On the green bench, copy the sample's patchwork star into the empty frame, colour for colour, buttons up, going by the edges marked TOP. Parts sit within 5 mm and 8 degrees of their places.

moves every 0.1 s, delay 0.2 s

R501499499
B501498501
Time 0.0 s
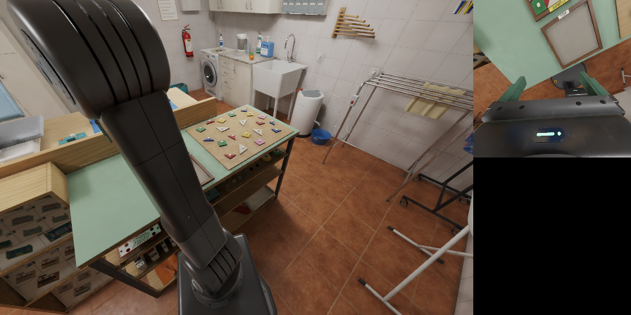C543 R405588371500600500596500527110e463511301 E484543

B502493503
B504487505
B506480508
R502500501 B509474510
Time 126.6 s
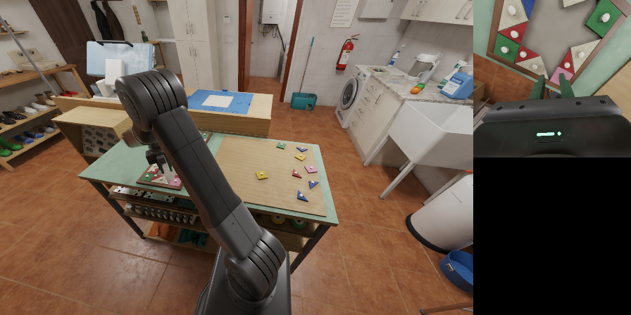C542 R417648390500600500592500540028e458533331 E511542

R555499491
R554499491
R554500490
R554500490
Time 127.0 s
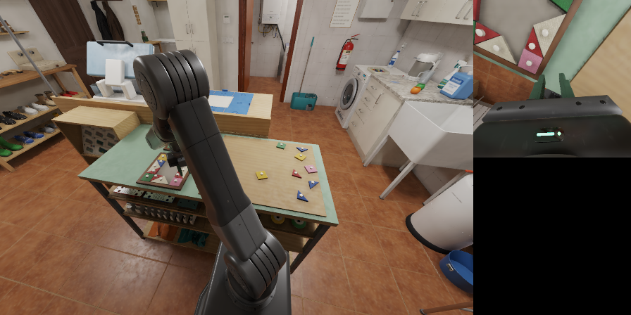C542 R440648386499600500592500540028e470525328 E511542

R554499490
R554499490
R554499490
R554499491
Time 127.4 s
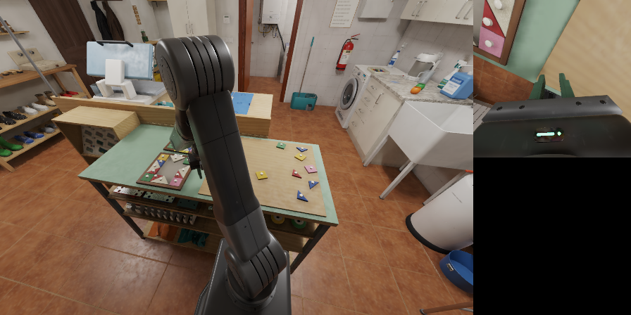C542 R467648381499600500592501540028e485518324 E511542

R554500491
R554500490
R554499490
R554499490
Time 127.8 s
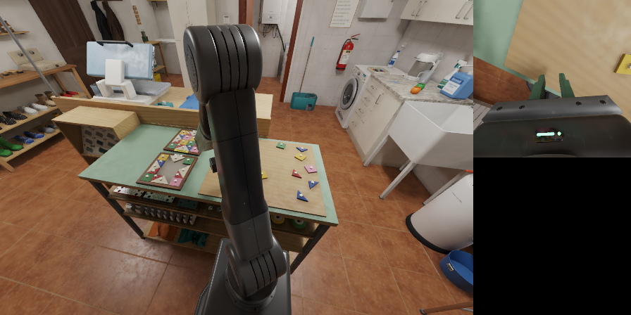C542 R490648377499600500592501540028e495515321 E511542

R554500491
R554500491
R554500491
R554499491
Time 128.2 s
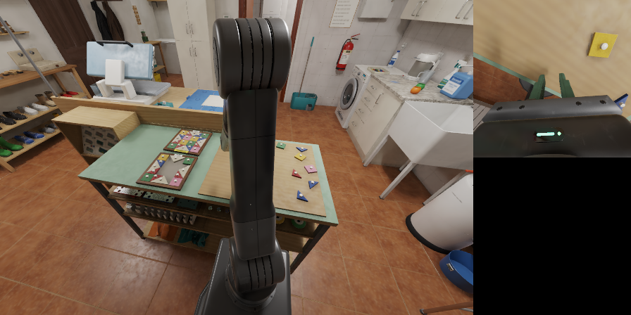C542 R514648373499600500592501540028e505514320 E511542

R554499491
R554500492
R554500492
R554499491
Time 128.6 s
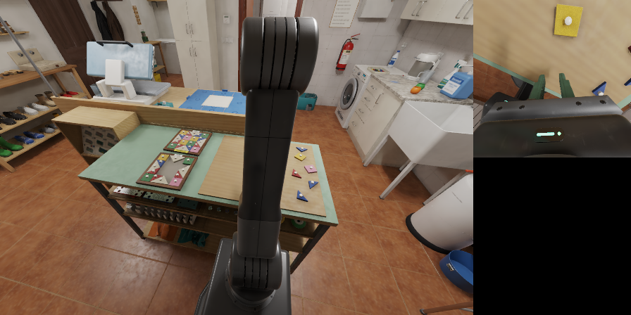C542 R534648369499600500592501540028e512514320 E511542

R554500491
R554502492
R551504492
R538510494
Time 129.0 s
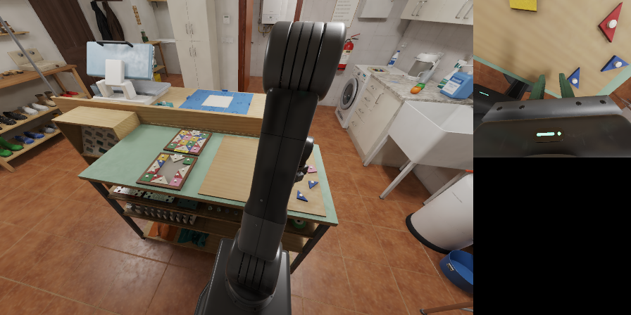C542 R558648365499600500592501540028e522515321 E511542

R523514496
R510510499
R503503500
hold
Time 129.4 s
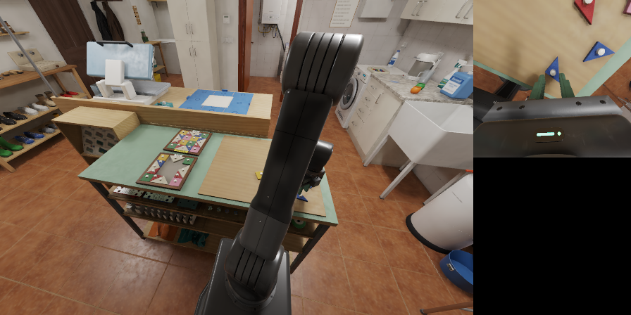C542 R572653362499600500592501539028e532519326 E511542

hold
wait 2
R498499500
hold
hold
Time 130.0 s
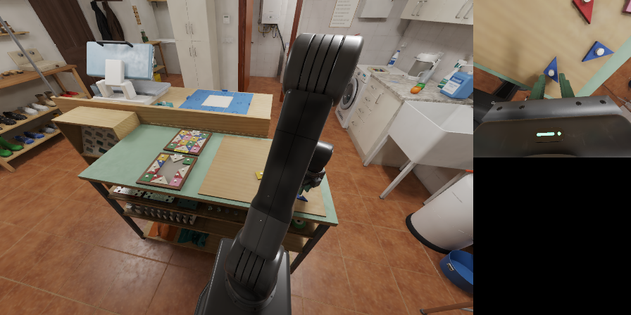C542 R572653363500600500592500540028e533519326 E511542

R499500499
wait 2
R499503500
R499508500
R499512499
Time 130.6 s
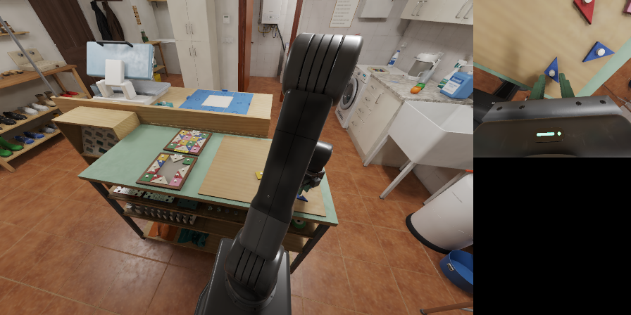C542 R572654363500600500592500540028e533519327 E511542

R499513499
R500511499
R500509499
R499505499
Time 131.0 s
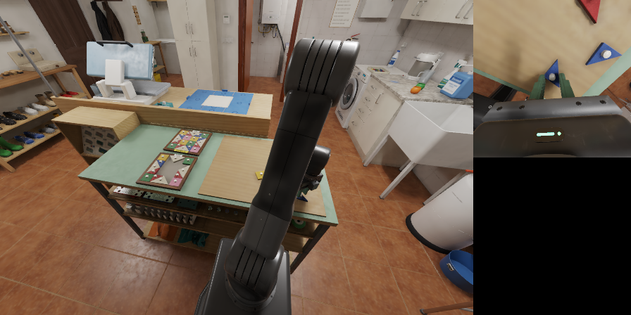C542 R572659363500600500592500540028e534521330 E511542

hold
hold
hold
R500500500500500500472
hold
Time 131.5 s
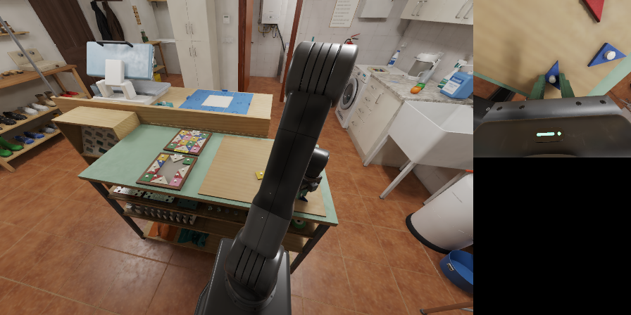C542 R572661363500600500592500540028e536522332 E511542

hold
R499499499
hold
hold
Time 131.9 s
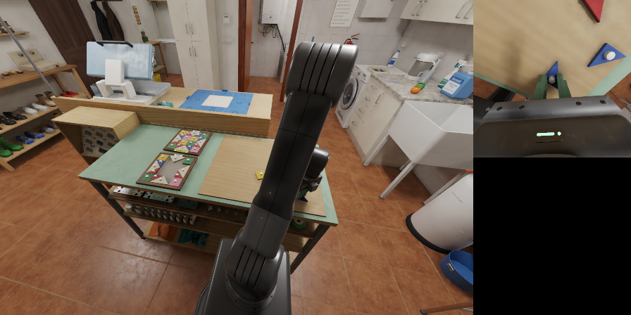C542 R572661363500600500592500540013e536523332 E511542

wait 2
R498487500
R494475501
R480471505500503500500
R465474511500507500500
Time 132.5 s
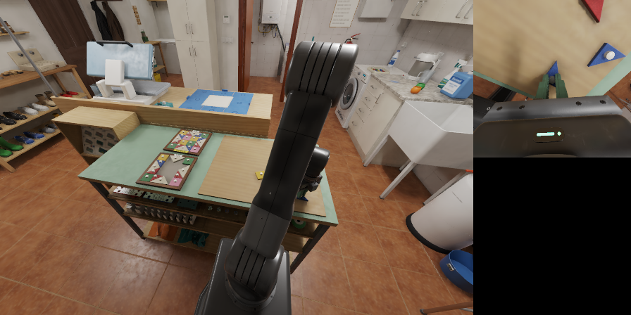C542 R571659363500600500592500540012e535521330 E511542

R454484515500511500500
R450494516500514500500
R449499518500515501500
R448500518501515501500
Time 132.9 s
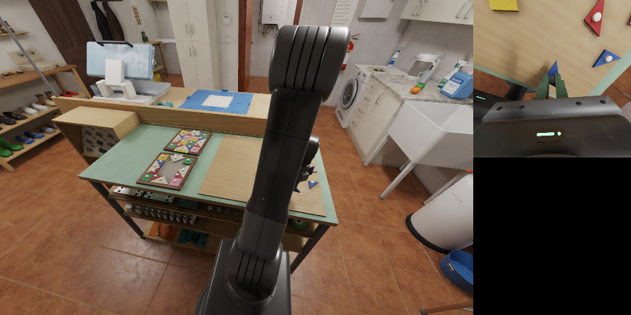C542 R558648368500600500595500530012e524516323 E511542

R448500517501515501500
R448500516500516501500
R448500517500516501500
R448500518500516501500
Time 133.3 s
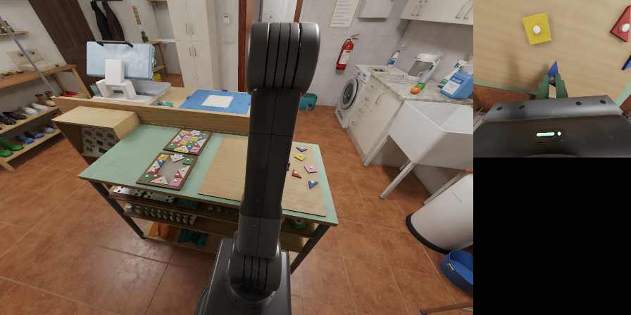C542 R536648375501600500600499508012e514515324 E511542

R449500518500516501500
R449500517501516501500
R448500517501516501500
R448500518500515501500
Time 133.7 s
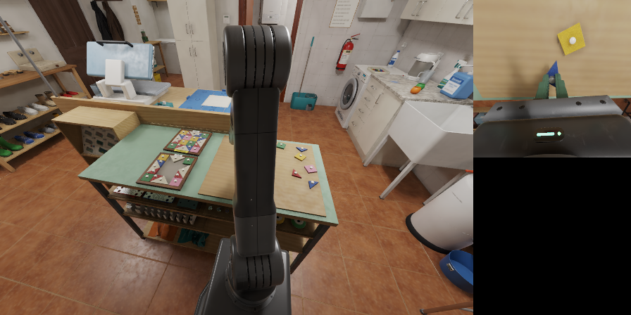C542 R513648383501600500599499483012e504517327 E511542

R448500518500515501500
R449500517500516501500
R449500518500516501500
R449500518500516500500
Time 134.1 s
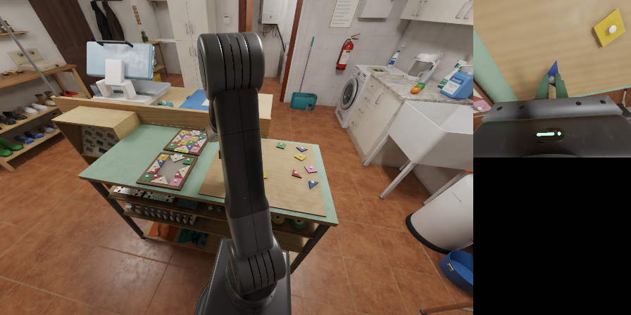C542 R488648392500600500591500458012e491520331 E511542

R449500517500516500500
R449500517501516501500
R449500517501515501500
R449499517500515501500
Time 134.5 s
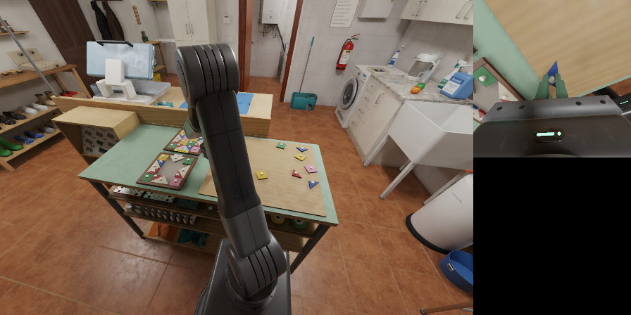C542 R465648400501600500578499437012e480526336 E511542

R450499517500515501500
R450500517501515501500
R451503516501512501500
R454506515500509500500
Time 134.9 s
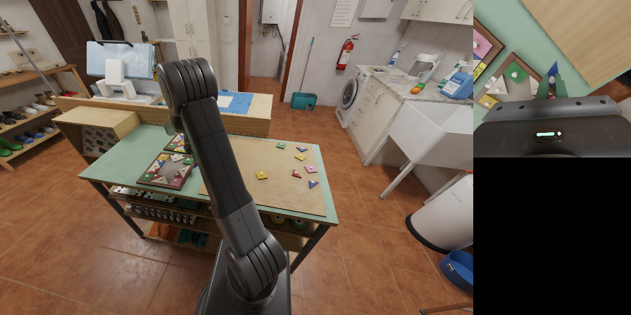C542 R443648408500600500561500421012e469533341 E511542

R467513511500505500500
R482518505
R494512501
hold
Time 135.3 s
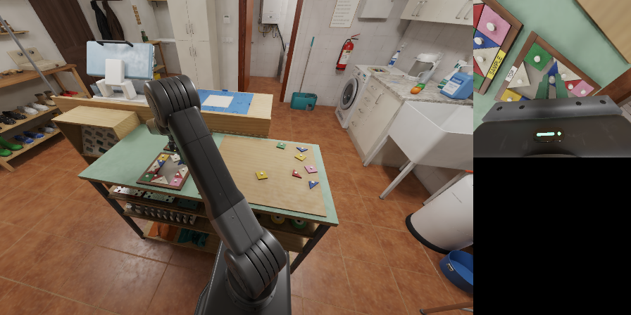C542 R425653414501600500551499414012e460543346 E511542

R501499499
hold
hold
hold
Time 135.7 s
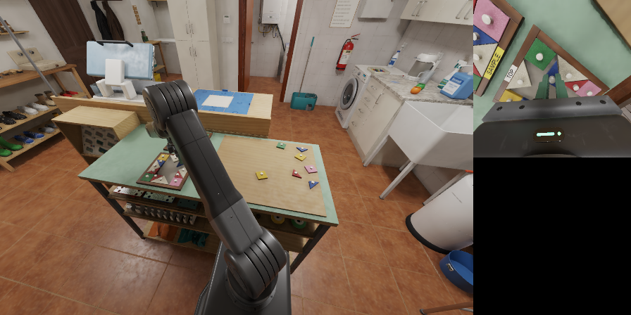C542 R424655414500600500551500414012e459543346 E511542

R502499499
R503498498
hold
hold
hold
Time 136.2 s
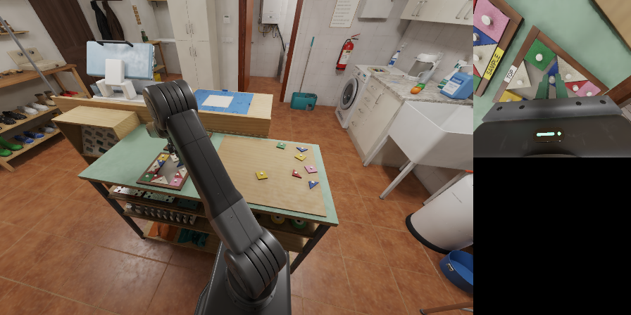C542 R425655414500600500552500414012e459543346 E511542

R500504501500501500500
R500509501
R501512501
R501511500
R503508499
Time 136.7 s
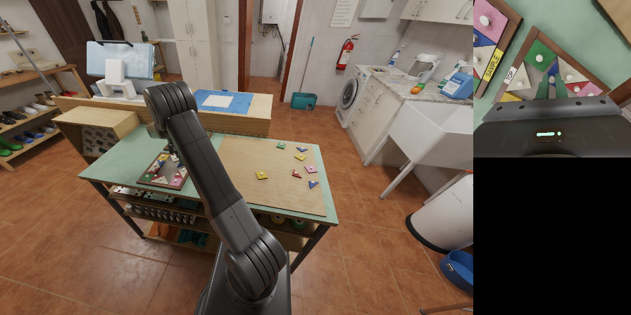C542 R425658414500600500551500414012e458545348 E511542

R504504499
R503502500
R501502500
hold
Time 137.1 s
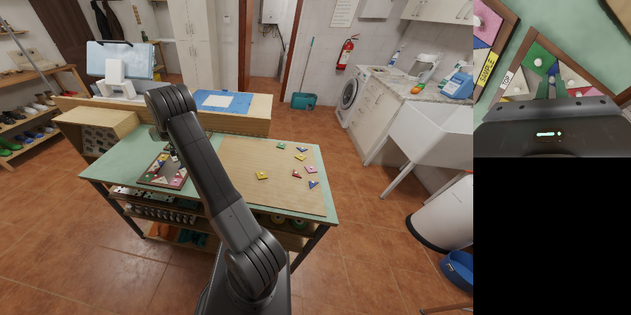C542 R426661415500600500551500414012e458546349 E511542

hold
hold
R501500499500500501516
hold
hold
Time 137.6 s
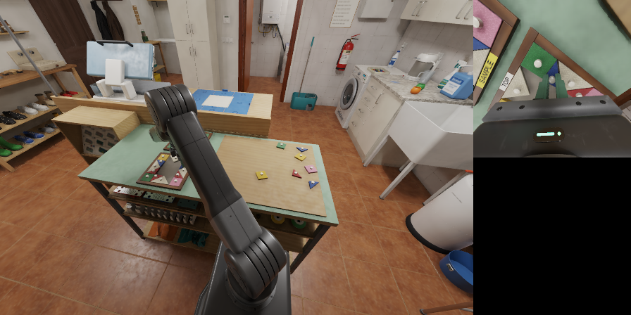C542 R426662415500600500551500414012e458546349 E511542

hold
hold
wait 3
R501487499
R505475498
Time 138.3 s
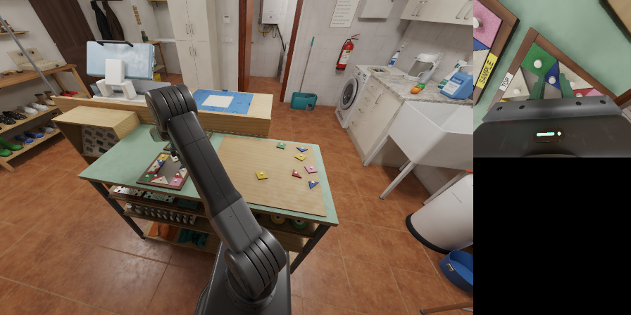C542 R426662415500600500551500414028e458546349 E511542

R518468497501498500500
R532470495500496500500
R543480494500494500500
R550491494500493500500
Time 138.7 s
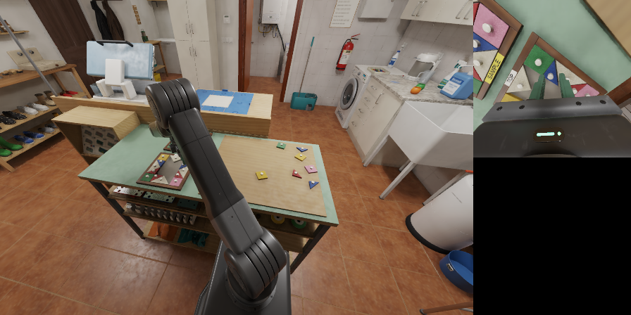C542 R431652414500600500552500415028e465538345 E511542

R552497494500493499500
R553499494500492499500
R553499493500492500500
R553499493500492500500
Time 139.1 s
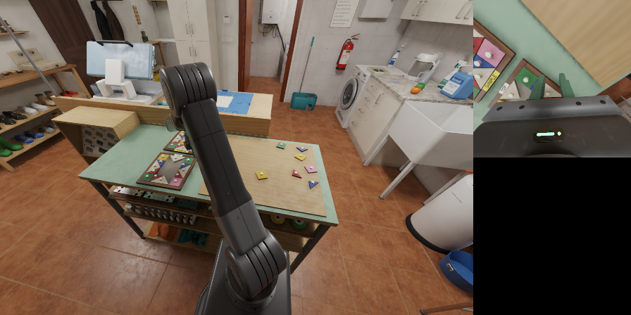C542 R449648412500600500560500420028e474532343 E511542

R553499493500492499500
R552499493500492499500
R552499493500492500500
R553499493500492500500
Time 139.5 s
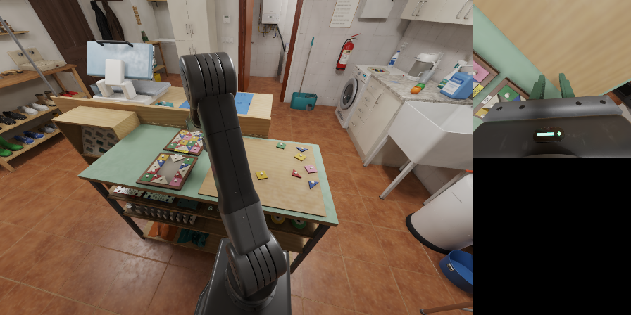C542 R472648410500600500569500428028e485527342 E511542

R553499493500492499500
R553499494500492499500
R553500493500492499500
R552499493500492500500
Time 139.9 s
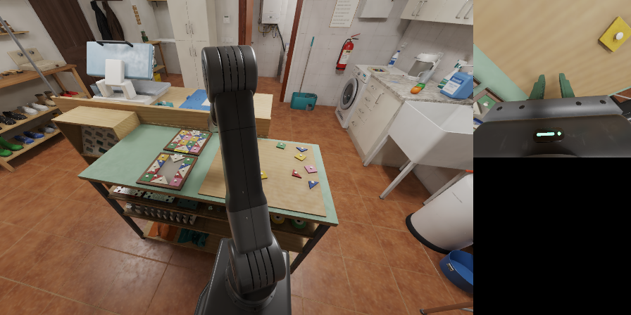C542 R498648407500600500579500439028e498524340 E511542

R552499493500492500500
R552499494500492499500
R552499494500492499500
R552499493500492499500
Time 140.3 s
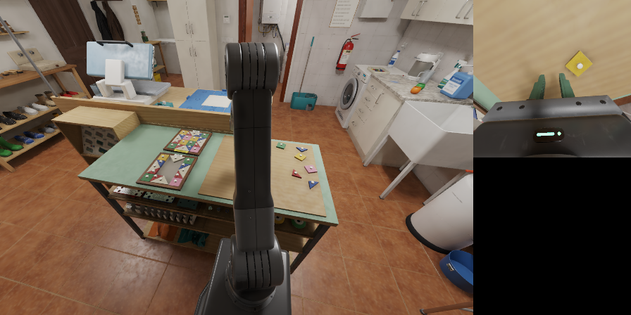C542 R518648404499600500585501448028e506523340 E511542

R552499493500492499500
R552499493500491500500
R552500493500492500500
R552500494501493499500
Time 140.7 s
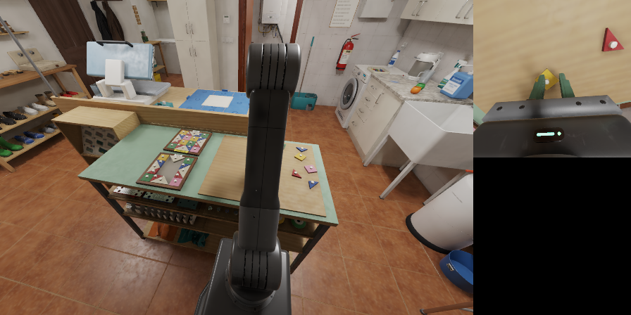C542 R541648402500600500591500459028e517524341 E511542

R551501494500494499500
R548503494500495499500
R536510495
R521514496
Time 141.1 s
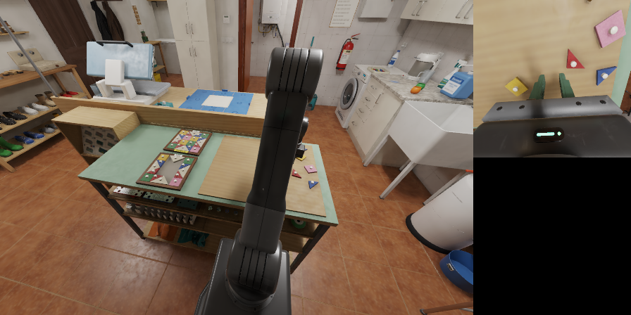C542 R564648399500600500595501469028e528526342 E511542

R509509498
hold
hold
hold
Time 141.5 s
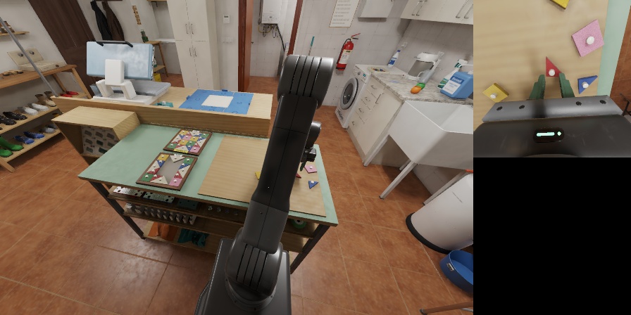C542 R575653398500600500596500472028e535530344 E511542

R499500500
hold
R499500500
R498500500
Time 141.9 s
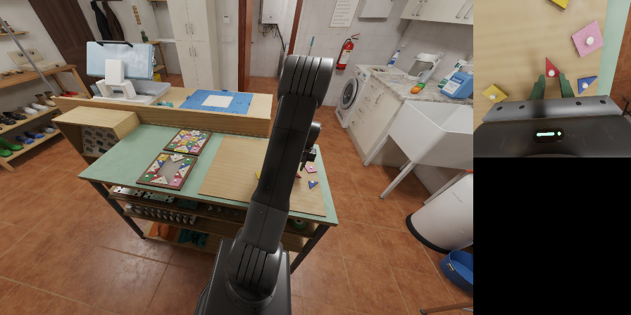C542 R575653398500600500596500471028e535530345 E511542

hold
hold
hold
R499503499
R499508499
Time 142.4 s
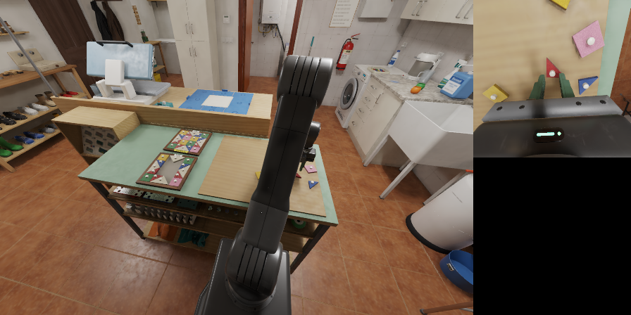C542 R575653398500600500596500471028e535530345 E511542

R499511499
R500513498
R500511499
R500509499
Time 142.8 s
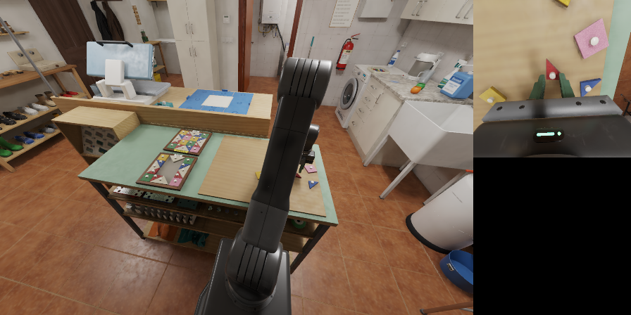C542 R575658398500600500596500471028e536532347 E511542

R499505499
hold
hold
hold
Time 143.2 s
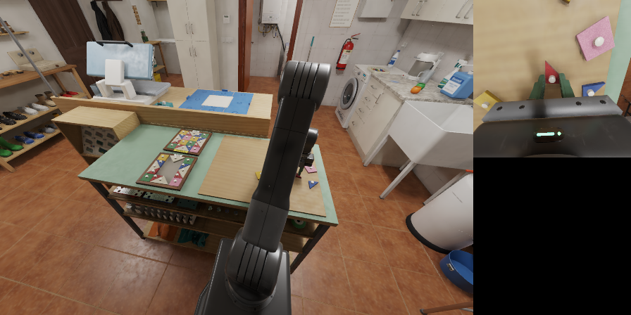C542 R575661398500600500596500471028e536533349 E511542

hold
hold
R500499499
R500498499
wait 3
R499500499500500500472
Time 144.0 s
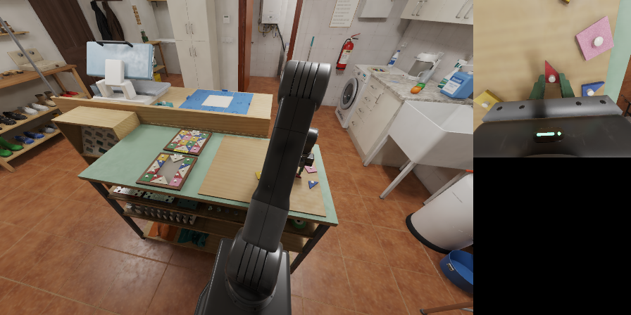C542 R575660398500600500596500471028e536533348 E511542

hold
hold
R500499499
hold
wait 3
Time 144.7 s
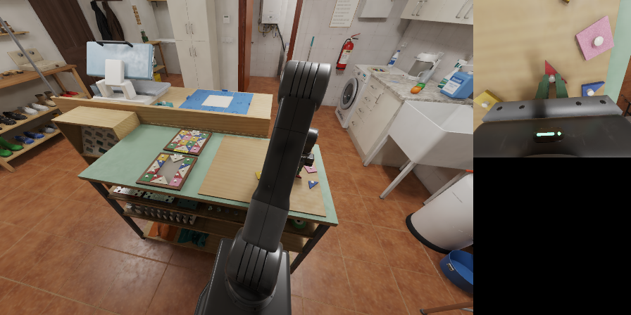C542 R575660398500600500596500471012e536533349 E511542

R498487499
R494475500
R480471502500499500500
R465475505
R453484506500499500500
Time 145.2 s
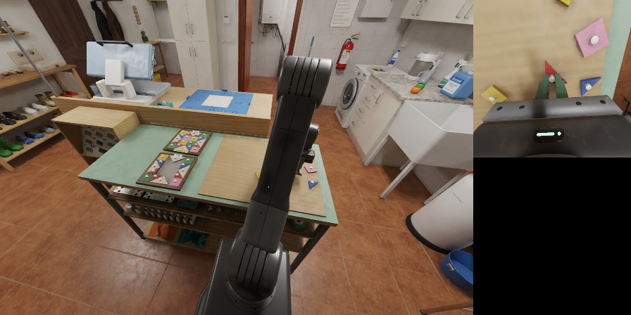C542 R571652398500600500596500472012e532529344 E511542

R448493507500498500500
R447498508
R448499508500498501500
R448500507500498501500
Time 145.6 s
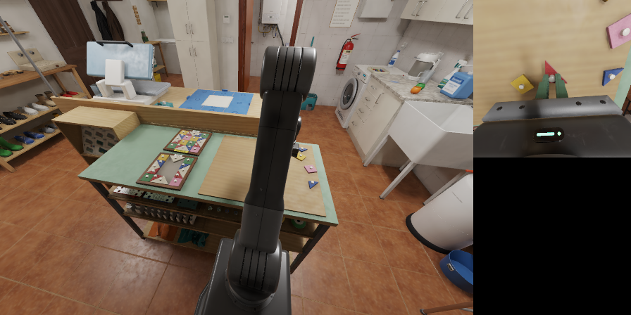C542 R550648402501600500597499474012e521525342 E511542

R447500507500498501500
R447499507500498501500
R448499507500498500500
R448499507501498500500
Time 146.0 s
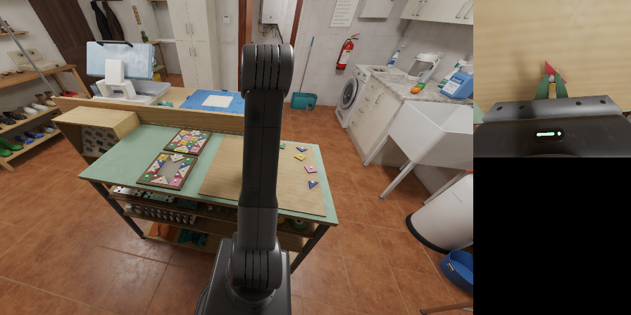C542 R527648405500600500597500477012e510524342 E511542

R447499508501498501500
R448499507500498501500
R448500507500498501500
R448500507500498501500
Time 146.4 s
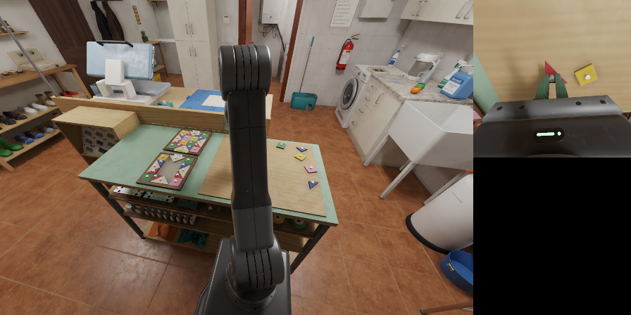C542 R506648409501600500598500480012e502525342 E511542

R448499507500498500500
R448499507500498500500
R448499507500498501500
R449499507500498501500
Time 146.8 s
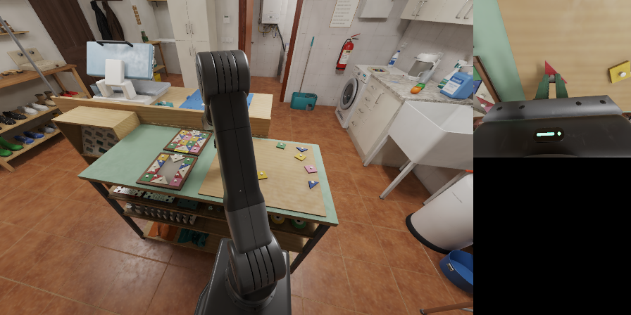C542 R483648412501600500598499482012e491527343 E511542

R449499507501498501500
R448499507501498501500
R448499507500498500500
R448499507500498500500
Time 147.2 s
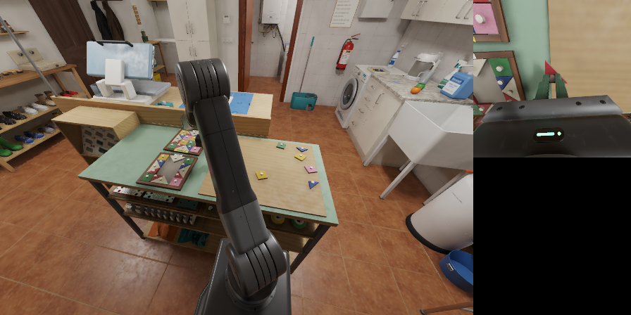C542 R457648417500600501599500486012e477533345 E511542

R449499507500498501500
R449499507500498501500
R448499507500498501500
R448499507500498501500
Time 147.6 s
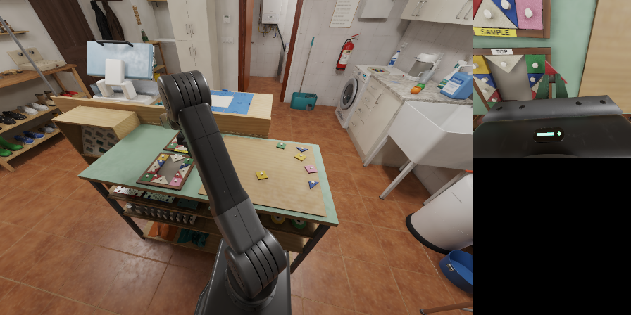C542 R437648420500600500599500488012e468538347 E511542

R449500507501498500500
R450503507501498500500
R453506506
R467512505
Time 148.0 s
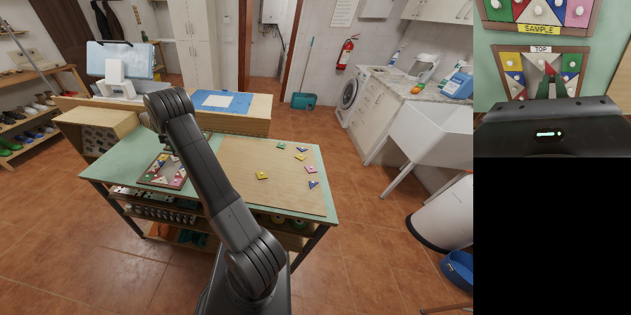C542 R414648423501600500600499491012e456548350 E511542

R482517502
R493511500
hold
hold
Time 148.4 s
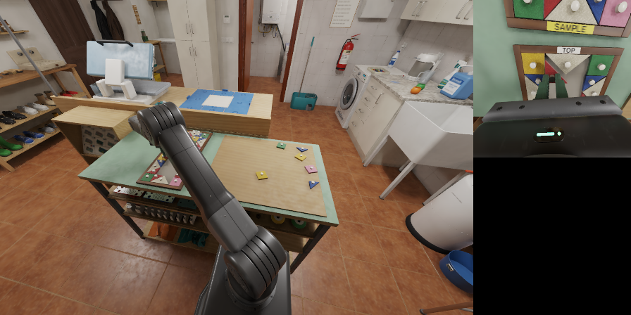C542 R401654425501600500600499492012e447560352 E511542

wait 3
R502499499
hold
hold
R501499499
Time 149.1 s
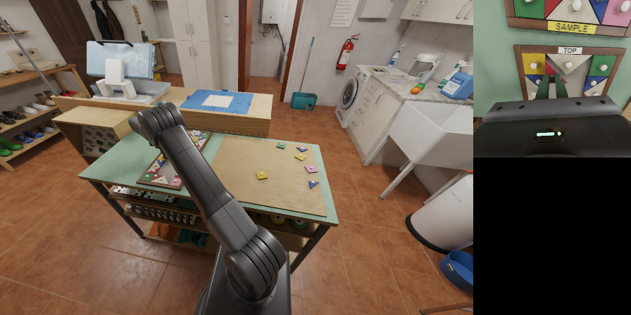C542 R401654425500600500600500492012e447560352 E511542

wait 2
R501504500
R501509500
R501511500
R501510500
